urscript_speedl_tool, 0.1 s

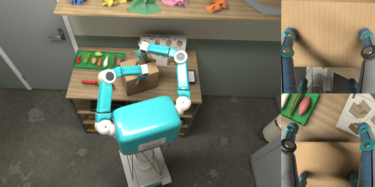R -3 1375 1249, -16 90 40, 89 31 -33, 126, tips 0 -73 123, 73 0 123, 0 76 122, -74 0 123. L -6 1412 1062, -15 91 39, 41 -30 86, 126, tips 0 75 122, 76 0 121, 0 -72 123, -72 0 123. Base. Camera 1642, 0 84 54, 100 0 0

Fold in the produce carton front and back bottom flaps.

speedl(in_tool([0.000, 0.000, 0.000, 0.00, 0.00, 0.00]), a=5) # right
rq_move(0) # right
set_thumb([0.000, 0.000, 0.000]) # right
set_index([0.000, 0.000, 0.000]) # right
set_middle([0.000, -0.013, 0.009]) # right
set_ring([0.000, 0.000, 0.000]) # right
speedl(in_tool([-0.003, 0.001, 0.016, 0.00, 0.00, 0.00]), a=5) # left
rq_move(17) # left
set_thumb([0.000, 0.000, 0.000]) # left
set_index([-0.014, 0.000, 0.004]) # left
set_middle([0.000, 0.000, 0.000]) # left
set_ring([0.000, 0.000, 0.000]) # left
set_base([0.000, 0.000, 0.00])
